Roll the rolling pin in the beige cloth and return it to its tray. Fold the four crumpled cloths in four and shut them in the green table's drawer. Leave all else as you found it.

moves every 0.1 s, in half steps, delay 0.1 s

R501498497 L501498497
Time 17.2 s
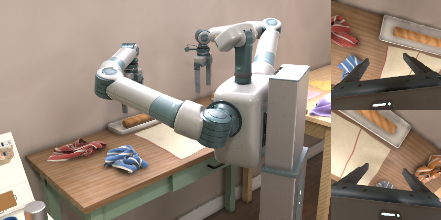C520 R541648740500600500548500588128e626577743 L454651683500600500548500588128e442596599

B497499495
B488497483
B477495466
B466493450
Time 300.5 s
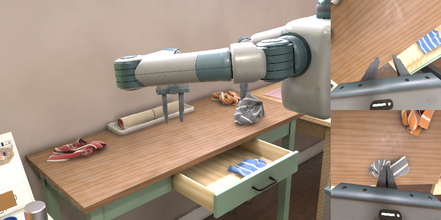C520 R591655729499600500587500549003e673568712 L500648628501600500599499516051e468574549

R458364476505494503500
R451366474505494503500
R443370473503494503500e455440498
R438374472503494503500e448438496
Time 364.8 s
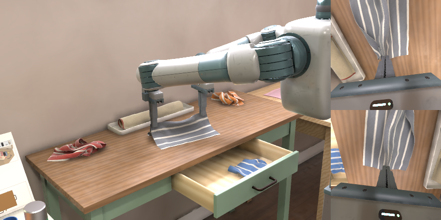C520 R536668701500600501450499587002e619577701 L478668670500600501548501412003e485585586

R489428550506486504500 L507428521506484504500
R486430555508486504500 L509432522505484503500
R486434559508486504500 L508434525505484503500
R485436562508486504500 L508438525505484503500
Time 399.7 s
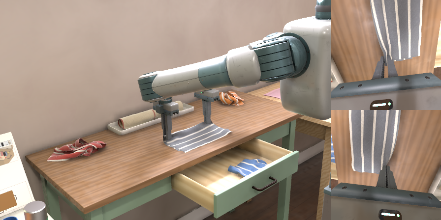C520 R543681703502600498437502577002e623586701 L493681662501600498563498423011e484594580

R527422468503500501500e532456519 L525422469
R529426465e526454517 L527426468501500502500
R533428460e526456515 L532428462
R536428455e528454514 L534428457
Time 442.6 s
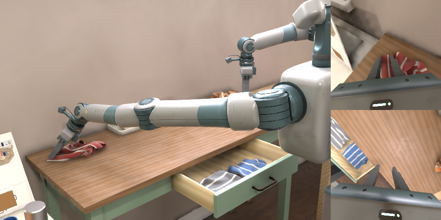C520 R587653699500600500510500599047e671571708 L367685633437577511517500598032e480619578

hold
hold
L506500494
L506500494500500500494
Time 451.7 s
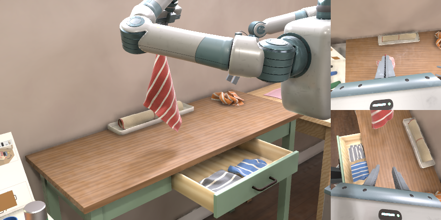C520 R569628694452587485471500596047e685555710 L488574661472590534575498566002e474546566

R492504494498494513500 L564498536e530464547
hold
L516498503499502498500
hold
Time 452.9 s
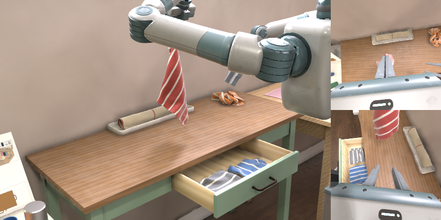C520 R567629694446582481467500594047e687559710 L500574669474591533577499563002e479540576

R501498496 L499498496
hold
hold
hold
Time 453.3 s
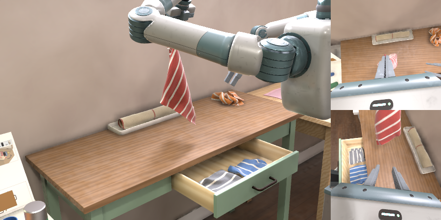C520 R567629694446582481467500594047e687559710 L500575668474591533577499563002e479541575

hold
hold
hold
hold
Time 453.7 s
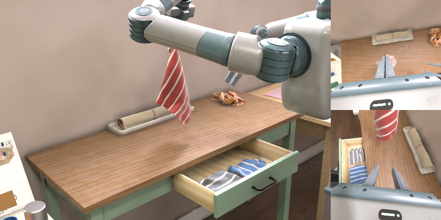C520 R567629694446582481467500594047e687559710 L500575668474591533577499563002e479540575

hold
hold
hold
hold
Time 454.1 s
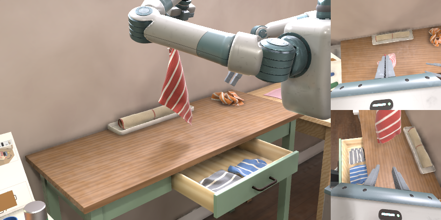C520 R567629694446582481467500594047e687559710 L500574668474591533577499563002e479540575

hold
hold
hold
hold
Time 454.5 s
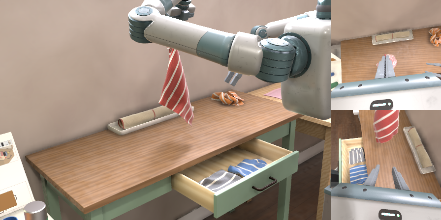C520 R567629694446582481467500594047e687559710 L500575668474591533577499563002e479540575

hold
hold
hold
hold
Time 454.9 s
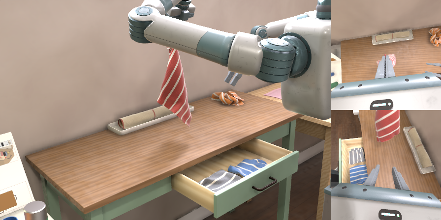C520 R567629694446582481467500594047e687559710 L500575668474591533577499563002e479540575

hold
hold
hold
hold
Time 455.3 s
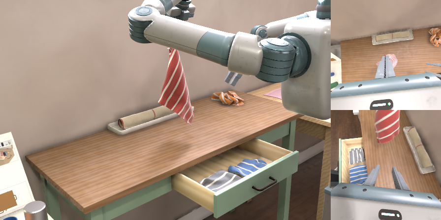C520 R567629694446582481467500594047e687559710 L500575668474591533577499563002e479540575

hold
hold
hold
hold
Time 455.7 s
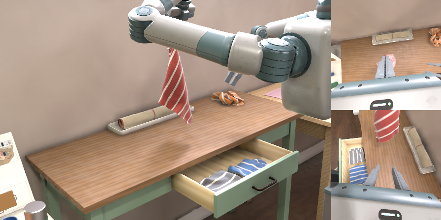C520 R567629694446582481467500594047e687559710 L500575668474591533577499563002e479540575

hold
hold
hold
hold
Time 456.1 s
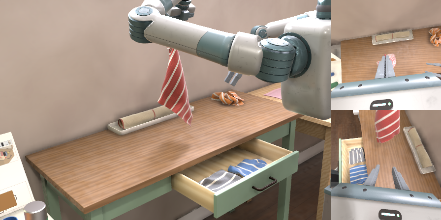C520 R567629694446582481467500594047e687559710 L500575668474591533577499563002e479540575

hold
hold
hold
hold
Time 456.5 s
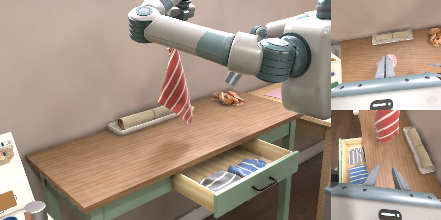C520 R567629694446582481467500594047e687559710 L500575668474591533577499563002e479540575

hold
hold
hold
hold
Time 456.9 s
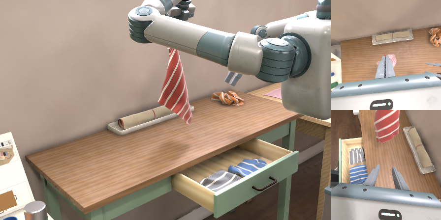C520 R567629694446582481467500594047e687559710 L500575668474591533577499563002e479540575

hold
hold
hold
hold
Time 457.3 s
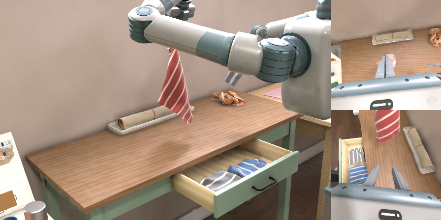C520 R567629694446582481467500594047e687559710 L500575668474591533577499563002e479540575

hold
hold
hold
hold
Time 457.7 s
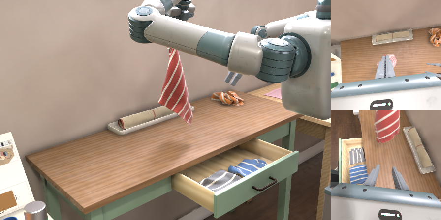C520 R567629694446582481467500594047e687559710 L500575668474591533577499563002e479540575

hold
hold
hold
hold
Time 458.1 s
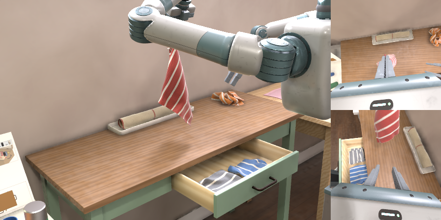C520 R567629694446582481467500594047e687559710 L500575668474591533577499563002e479540575

hold
hold
hold
hold
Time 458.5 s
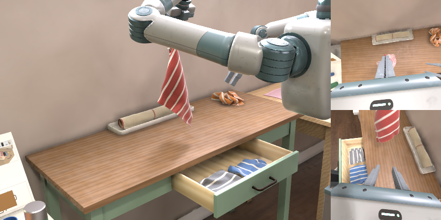C520 R567629694446582481467500594047e687559710 L500575668474591533577499563002e479540575

hold
R499498498 L501498497500508500500
R500496500499498503507 L503496497500516500500
R501496502 L503496497500528500500
R503496503497498505513 L505496496498538501500
R504496505498496507500 L508496498498544501500
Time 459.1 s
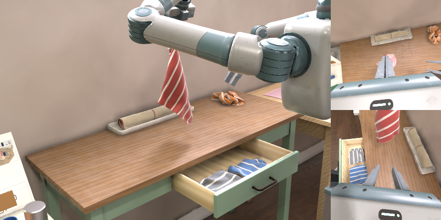C520 R567629694445581480466500594047e688559710 L500574669476591534582500558002e479541574

R504498505496496508518 L510496497498546501500
R504496505496496508500 L510496499498546501500
R504498505498496507516 L510496497497546499500
R502496506498496507500 L510496497497548499500
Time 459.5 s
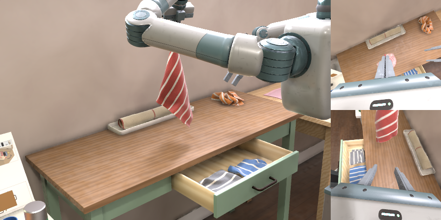C520 R567629695443579478465500593065e690561709 L501574669485591538593501536002e477543572

R501498504498496507505 L510496497497548499500
R501496504496498508500 L511496496498548501500
R501496504497498509506 L511496496500546500500e497508497
R503496503497496509500 L511498496500546500500
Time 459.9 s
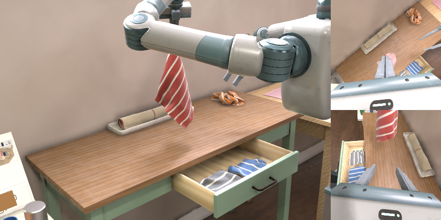C520 R568629696440576476462500593076e692563709 L503574669495592539599500510002e476545570

R503496503498496507505 L511498496498546501500
R501496504498496507500e502506499 L511498494497546499500e502506506
R501496504498496507504 L511496494498546501500e503508510
R501498504498496507500 L511496494498548501500
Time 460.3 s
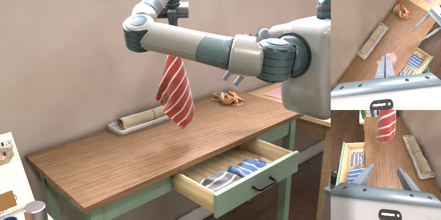C520 R568628697437573473461500592087e694565708 L505574669505592538599501485002e475547570

R501496502496496508500 L511496494500548500500
R501496502496496508500 L513498496500548500500
R501496502496496508505 L513498496500546500500
R501496502498496507500 L514498498500546500500
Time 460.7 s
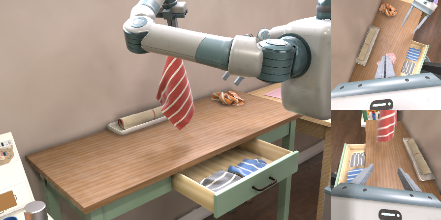C520 R568628698435570470459500591091e695566708 L506573668515593535591500459002e476548571

R501496502498498507500 L513498496500546500500
R501496502496498508500 L513500496500546500500
R500496500496496508505 L514498498500546500500
R500496500496496508500 L516498497500548500500
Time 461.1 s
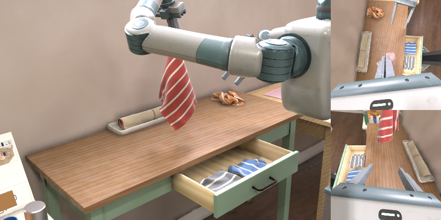C520 R568628699433567468457500590096e697568708 L508573668524593530578500437002e477550574

R500496500498496507500 L515498499500548500500
R501496502498496507500 L516500497500548500500
R500496500496496508505 L516498499500546500500
R500496500496496508500 L516498497500546500500e520494536
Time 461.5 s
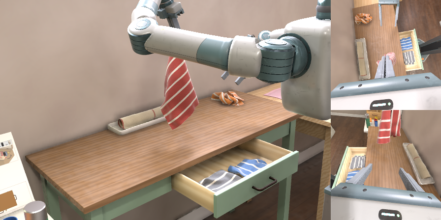C520 R568628700431564465455500589101e697571707 L511573669531593522559500419002e479550579

R498494501496496508503 L516498499500546500500e521482533
R498496501498496507500 L514498498501546502500e521472525
R498496501498496507500 L514498498501546502500e523468526
R499496498497496505500 L512498498501540502500e523474524
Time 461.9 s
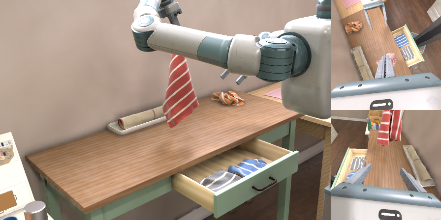C520 R568627700430560462453500588109e698572707 L513574669536593513536500407002e482548583

R499496498497498503500 L510496497500532500500
hold
L503498497
R499498496501500502500
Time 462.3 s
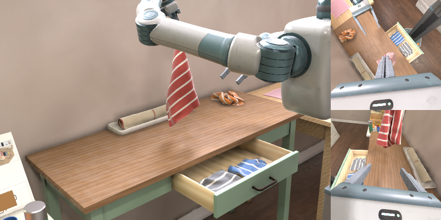C520 R568627701429558460451500587109e698574707 L515573669537593506517500401002e485545587

L499498496502502499500
hold
L501498496
L501498496500500500500
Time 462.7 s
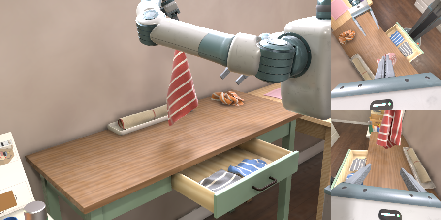C520 R568627701428557460451500587109e698574707 L515573669537593506516500401002e485545587

hold
hold
hold
hold
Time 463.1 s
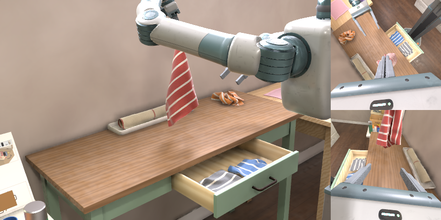C520 R568627701428557460451500587109e698574707 L515573669537593506516500401002e485545587

hold
hold
hold
hold
